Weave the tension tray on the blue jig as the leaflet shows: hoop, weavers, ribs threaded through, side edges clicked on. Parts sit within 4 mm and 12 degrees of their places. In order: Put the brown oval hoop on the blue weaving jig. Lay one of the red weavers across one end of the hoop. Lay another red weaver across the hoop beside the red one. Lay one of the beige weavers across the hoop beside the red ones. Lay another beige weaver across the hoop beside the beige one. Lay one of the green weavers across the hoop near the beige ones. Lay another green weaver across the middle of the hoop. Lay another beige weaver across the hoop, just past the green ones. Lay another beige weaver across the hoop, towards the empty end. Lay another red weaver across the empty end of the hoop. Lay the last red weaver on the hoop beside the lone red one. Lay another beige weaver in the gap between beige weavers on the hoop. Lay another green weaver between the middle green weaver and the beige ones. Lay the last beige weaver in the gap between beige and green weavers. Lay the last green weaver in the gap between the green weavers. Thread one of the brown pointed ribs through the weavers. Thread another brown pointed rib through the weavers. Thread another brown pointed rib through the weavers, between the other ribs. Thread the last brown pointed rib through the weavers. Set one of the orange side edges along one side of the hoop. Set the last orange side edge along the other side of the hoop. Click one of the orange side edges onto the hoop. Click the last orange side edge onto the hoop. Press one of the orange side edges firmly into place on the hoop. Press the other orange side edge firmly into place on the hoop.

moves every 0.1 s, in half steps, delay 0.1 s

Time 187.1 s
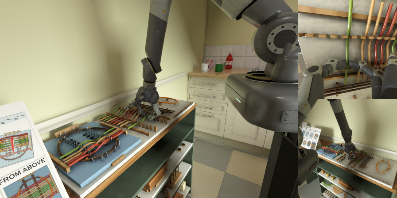C518 R494587447487598517419479555004t500486658i530622659m500513660r470623659e528430400

Rt500500499m500497498r500502498
Rt500501498i500499500m500494496r500499500
Ri500498502r500497502
Ri500498502m500495498r500497502
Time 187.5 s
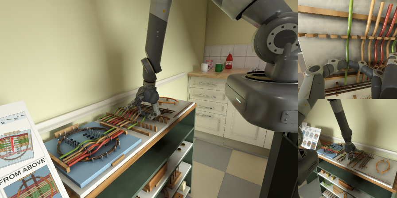C518 R494587447487598517419479555002t500487658i530620661m500512660r470620661e528430400

Rt500502499i500499501
Rr500502498
hold
R500494500
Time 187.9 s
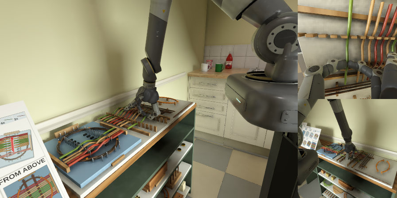C518 R494587447487598517419479555001t500487658i530617664m500511659r470611668e528430400

R500484500
R500470500t500503498i500499501r500505496
R500458500t500504498i500498502m500495498r500504497
R495450493500492500500i500496503m500494497r500502498
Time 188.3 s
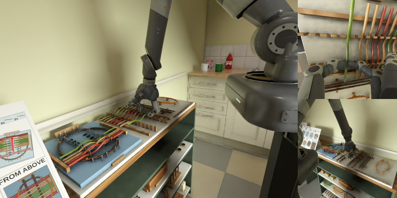C518 R494582447487598517419479555001t500487658i530617664m500511660r470611668e529428397

R484442484500476500500t500505497i500496503m500493497r500501499
R470450472500456500500i500497502m500492496r500501500
R454472457502434499500t500506497i500497502r500501499
R443490448502418499500
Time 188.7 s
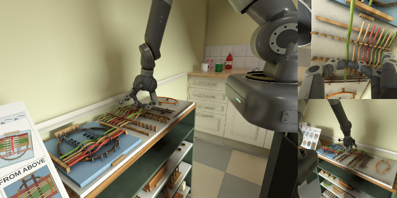C518 R489571442483597514408479533001t500487658i530610669m500511660r470609670e535421392

R438500441500412500500r500497502e511504529
R438502441500410500500i500501499r500494503
R437500439500408500500
R436500438498406501500
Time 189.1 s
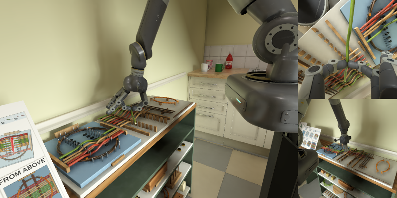C518 R476571429478598501408480466001t500487658i530605672m500511660r470605672e537421397

R435500441500408503500r500495503
R435502441500408503500r500494503
R437502439498408501500
R437502439498408501500
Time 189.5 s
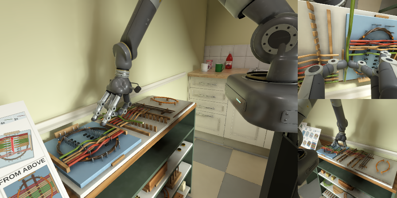C518 R461571415482598487453480414001t500487658i530603673m500511660r470599675e535426404

R435500441500410503500r500497501e458544513
R434500439500408503500
R435502436498408501500
R436502438498410501500
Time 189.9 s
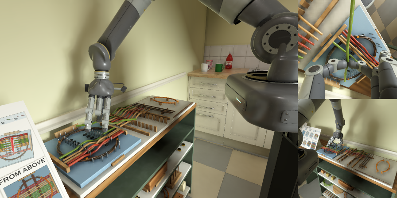C518 R447571401495597478521479405001t500487658i530603673m500511660r470595676e526436408

R435502441500412503500
R444508446500422503500
R457520457501438502500
R473530473501460502500
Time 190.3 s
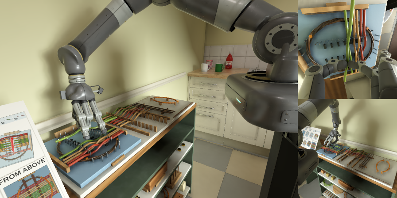C518 R435572389509597478574479436001t500487658i530603673m500511660r470595676e513450406

R489532488500482500500
R498522497
R500510500
hold
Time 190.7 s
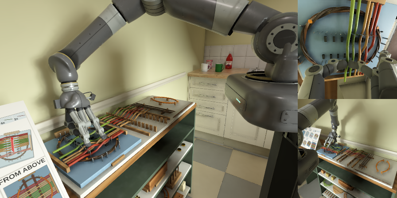C518 R432578386512597480582479446001t500487658i530603673m500511660r470595676e508458403

hold
hold
hold
R500510500497500502500
R500520500495498503500
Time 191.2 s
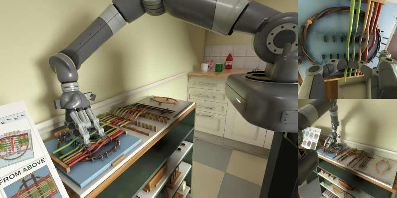C518 R432578386511597480581479446001t500487658i530603673m500511660r470595676e508458403

R501522504495498503500
R503514505
R505508507498500501500
R505504507
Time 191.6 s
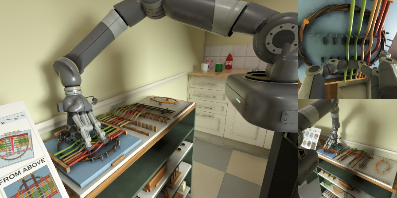C518 R433582387509597477582479447001t500487658i530603673m500511660r470595676e508460406

R503502505
hold
hold
Rt500503498i500502499m500496498
Rt500501500i500501500m500499500
